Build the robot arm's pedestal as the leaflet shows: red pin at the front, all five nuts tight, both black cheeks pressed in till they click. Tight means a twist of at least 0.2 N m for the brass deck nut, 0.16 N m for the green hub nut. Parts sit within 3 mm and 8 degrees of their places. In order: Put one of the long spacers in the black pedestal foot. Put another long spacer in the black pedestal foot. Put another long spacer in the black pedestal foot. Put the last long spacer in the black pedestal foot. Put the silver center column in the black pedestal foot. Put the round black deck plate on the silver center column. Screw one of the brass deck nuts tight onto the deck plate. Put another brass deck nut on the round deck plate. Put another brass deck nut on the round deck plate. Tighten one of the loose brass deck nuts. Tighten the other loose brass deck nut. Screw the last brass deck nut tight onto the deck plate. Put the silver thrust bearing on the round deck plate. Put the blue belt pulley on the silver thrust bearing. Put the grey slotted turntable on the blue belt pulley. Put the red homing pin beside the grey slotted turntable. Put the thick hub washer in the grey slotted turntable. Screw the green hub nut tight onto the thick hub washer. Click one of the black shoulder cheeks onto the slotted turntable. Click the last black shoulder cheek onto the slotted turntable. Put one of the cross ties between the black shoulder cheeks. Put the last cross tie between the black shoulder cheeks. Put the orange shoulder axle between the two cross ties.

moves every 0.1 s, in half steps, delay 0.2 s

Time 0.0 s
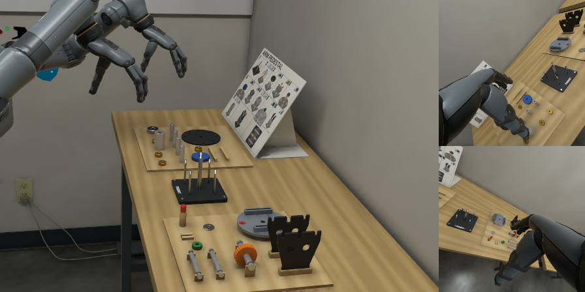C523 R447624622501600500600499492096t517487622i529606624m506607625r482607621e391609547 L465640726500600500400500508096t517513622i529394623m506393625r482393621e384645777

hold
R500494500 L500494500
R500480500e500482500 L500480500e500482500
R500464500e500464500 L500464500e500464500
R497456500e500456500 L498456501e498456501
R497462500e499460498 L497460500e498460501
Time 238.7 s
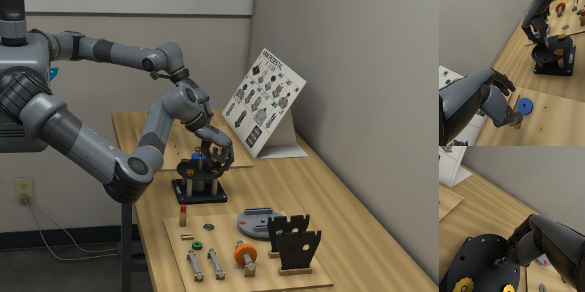C523 R510691671502600501600498496003t517536622i523547622m506562627r486543556e458664586 L490682732500600500410500544050t517486623i527420625m506420625r487460566e386640779

R497508487497510503500t506524490i499491496
R499508486498512501500
R499500496500500500500
hold
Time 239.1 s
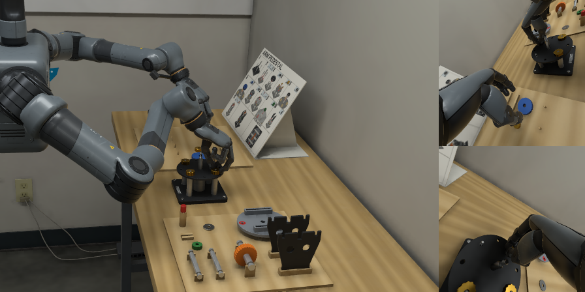C523 R510691671502600501600498491002t517536622i523546622m506563628r486543556e458664587 L490682732500600500410500544050t517486623i527420625m506420625r487460566e386640779

hold
Rt507525489
L497498500
R496502495t502525490m500477489
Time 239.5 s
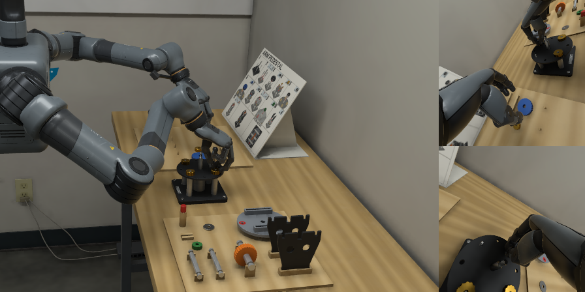C523 R510691671502600501600498493002t518536622i523546622m506561627r486543556e458664587 L490682731500600500410500544050t517486623i527420625m506420625r487460566e386640779

R496500495t500512496i500496498m500488496
R496498495t499500500i500499500m500501500
R495496494t499499500i500501500m500502500
R496494495t499498500i500501500m500503500
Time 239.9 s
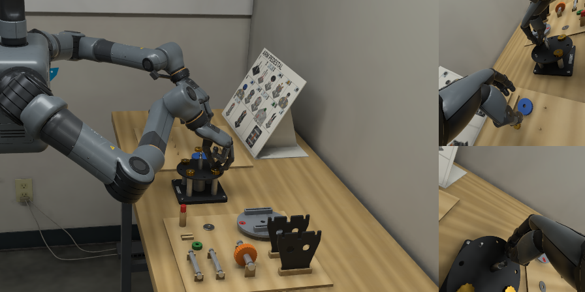C523 R510690671502600501600498492002t519535622i523547623m506561628r486543556e458664588 L490682732500600500410500544050t517486623i527420625m506420625r487460566e386640779

R497494497t500498499i500502499m500502499
R497494497t500496499i500502499m500503499
R497496500t500491500i502517501m500507498r500498504
R500498503t499489501i502518502m500508498r500499505
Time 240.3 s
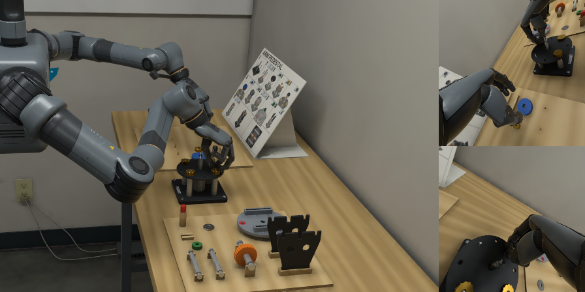C523 R510689671502600501600498492007t518533622i524549622m506564627r486543556e458664587 L489681731500600500410500544050t517486623i527420625m506420625r487460566e386640779

R500498503t499492502i502517502m500505499r500500506
Rt499497501m500502499r500499506
Rt500500501r500499505
Ri500502500m500499499
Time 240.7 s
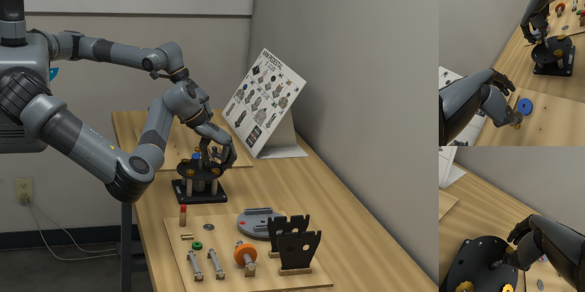C523 R510689671502600501600498492030t517523623i525568624m506571625r487542562e458664588 L489681731500600500410500544050t517486623i527420625m506420625r487460566e386640779

R500500497r500499502 L502500499
R499506496
R497514490497500503500
R497516490497490503500
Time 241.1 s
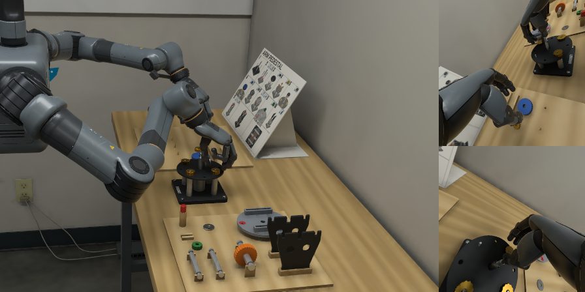C523 R510690671502600501600498492030t517524624i526570624m506570624r487540566e458664587 L490682731500600500410500544050t517486623i527420625m506420625r487460566e386640779

R499508496498474501500
R499502498500454500500
R499500498502436499500e494480445
R499498498502426499500
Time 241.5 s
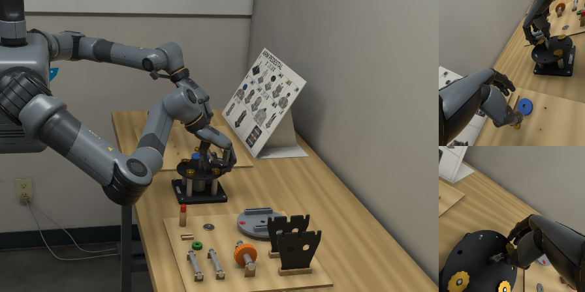C523 R509692669500600499599500511030t517524624i526570624m506570624r487540566e457664582 L490682732500600500410500544050t517486623i527420625m506420625r487460566e386640779

R500498500502424499500
R500498500503424500500
R500498500503422500500
R502498499503432500500
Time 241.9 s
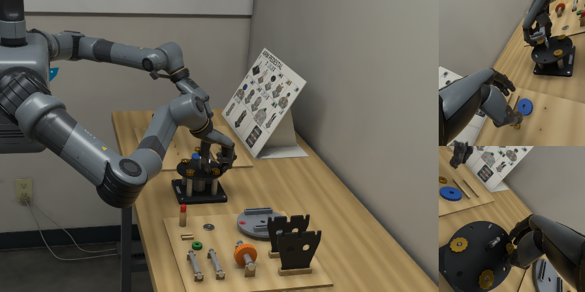C523 R509692669501600499578500562030t517524624i526570624m506570624r487540566e456658571 L490681731500600500410500544050t517486623i527420625m506420625r487460566e386640779

R502500499502448499500
R500500500502468499500
R500504500504488499500
R500506500504498499500
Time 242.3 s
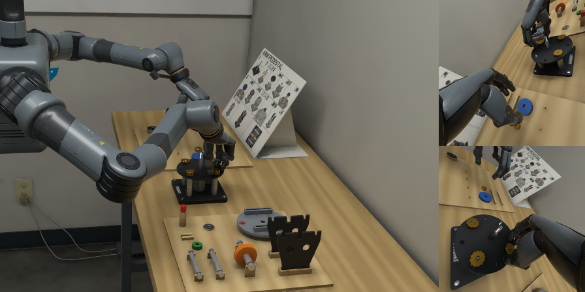C523 R509692669501600500548499588030t517524624i526570624m506570624r487540566e457653568 L490682731500600500410500544050t517486623i527420625m506420625r487460566e386640779

hold
hold
Rt500501500
R500504500498500501500t500505500i500496500m500496500
hold
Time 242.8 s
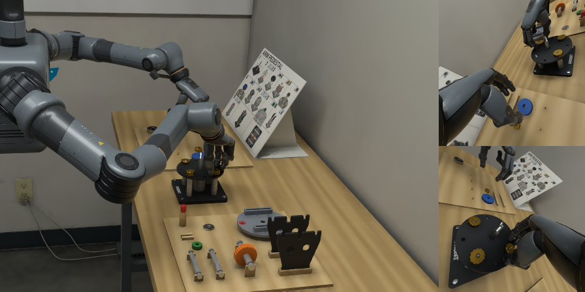C523 R509692669502600502547497588030t517524624i526570624m506570624r487540566e456654568 L489681731500600500410500544050t517486623i527420625m506420625r487460566e386640779

R500504500498500501500t500506500i500496500m500496500
Rt500505500i500496500m500496500
Rt500505499i500496500m500496500
Rt500501499i500496500m500496500
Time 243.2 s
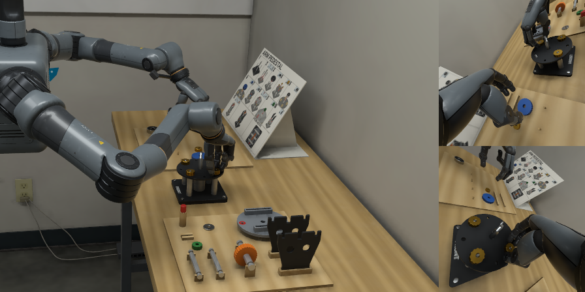C523 R509692669501600501547499588022t517528624i525565624m506566624r487540566e456653568 L489681731500600500410500544050t517486623i527420625m506420625r487460566e386640779

Ri500495500m500501500
Rt501507498i500498499m500498499
R500502500500502500500t502520495i500494498m500493497r500501498
R500502500500506500500t503531489i499489495m500487494r500500497
R500502500500510500500t504532488i499486495m500487494
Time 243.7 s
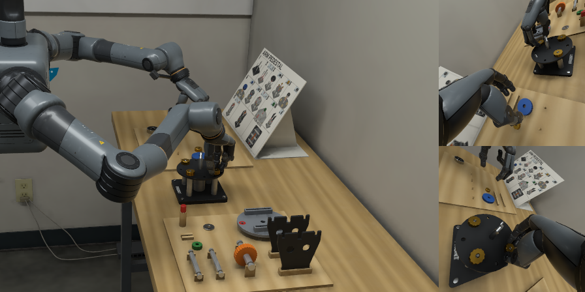C523 R509692669501600501548499588017t517529623i525562624m506563624r487540566e456654568 L489681731500600500410500544050t517486623i527420625m506420625r487460566e386640779

R501502502500516500500m500486494r500500497
R501502502500522500500t504529488r500500497
R501502502500528500500
R503502500500532500500r500500497e499510508
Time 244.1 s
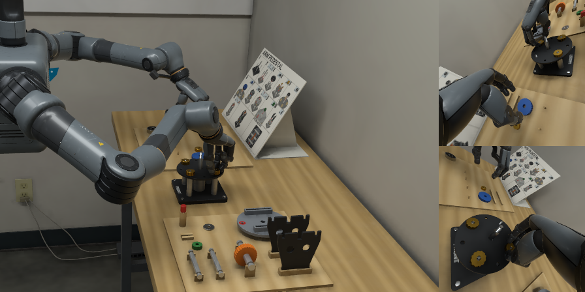C523 R509692669501600500557499582015t515531623i525561624m506563624r487540562e456655568 L489681731500600500410500544050t517486623i527420625m506420625r487460566e386640779

R503502500500536500500
R503502500500536500500
R504502499500536500500t509529488r500501498
R504502499500534500500
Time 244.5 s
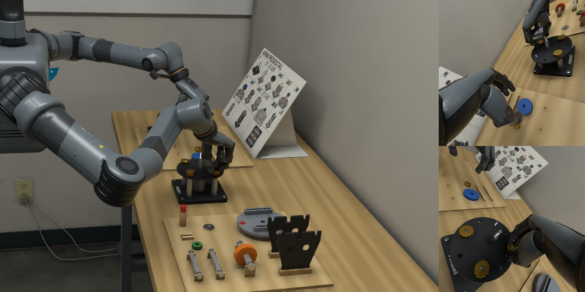C523 R509692669501600500575499566014t512532623i525560624m506563624r487540559e455658570 L489681731500600500410500544050t517486623i527420625m506420625r487460566e386640779

R504502499500532500500t512529488m500485493r500501498
R506502498500530500500
R506502498498524501500t513530488i499490496r500501499
R502500499500500500500
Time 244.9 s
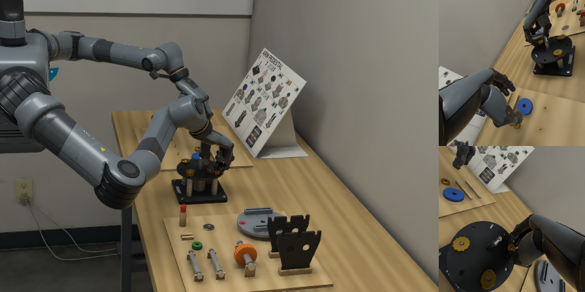C523 R508692670501600501588498548014t511531623i525559624m506564624r487541557e455661574 L489681732500600500410500544050t517486623i527420625m506420625r487460566e386640779

Rt515530488r500501499
hold
hold
hold
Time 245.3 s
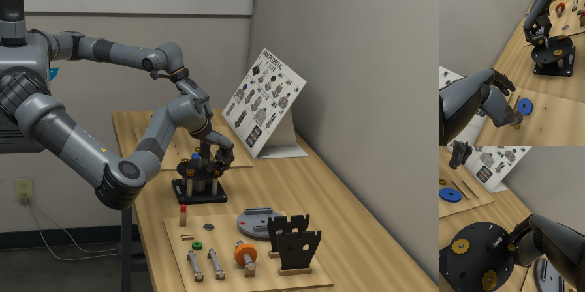C523 R508692670501600501587498549014t512531623i525560624m506564624r486543556e455661573 L490681731500600500410500544050t517486623i527420625m506420625r487460566e386640779

Rt513529489 L501502502t500499500i500501499
Rt507515496i500495498m500493497 L502508506500504500500t500495500i500505499m500505500
Rt499500500i500501500m500500501 L506518513500508500500
R502498499t500499500m500501500 L510532528499512498500i500505500m500505500
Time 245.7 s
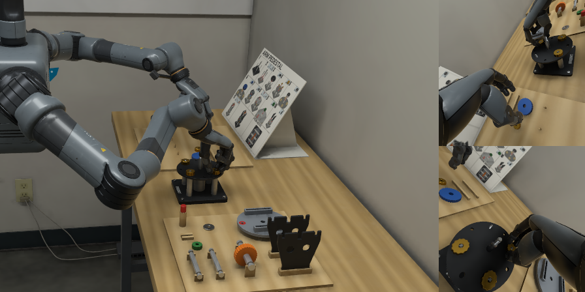C523 R508692670501600501587499549015t513531623i525560624m506564624r486543556e455661573 L490682732500600500411500545048t517485623i526421624m506421625r487460566e386640779

R502496499t500498500i500502500m500501500 L513548541497518497500t500497500i500501500m500501500
R502482499t501498500i500502500m500502499 L515556547497522497500t499500500i500501500m500501500
R502466496t501497500i500503500m500503500 L516558549499522498500t500499500m500502500
R501458489500496500500t502491500i501509501m500509500r500499504 L514554543499520498500t500495499i500503500m500504499r500500498
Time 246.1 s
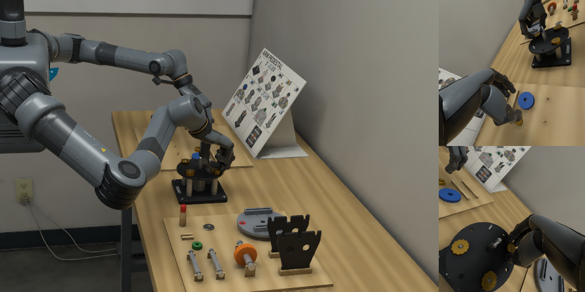C523 R509691670501600501588498548020t512528623i525562624m506566624r486543556e456660574 L493691740502600498417502556039t517481623i526425624m506425625r487460566e386643779

R504458476500492500500t503490500i501511501m500509500r500497506 L511548535500516497500t500499500i500500501m500501500r500500501
R507472455500488500500t503493500m500506500r500497507 L504536520500510497500m500499500r500500501
R510486440498484501500t503497500i500505500r500499506 L500524510t500502501
R514492422498480501500r500500505 L500512503
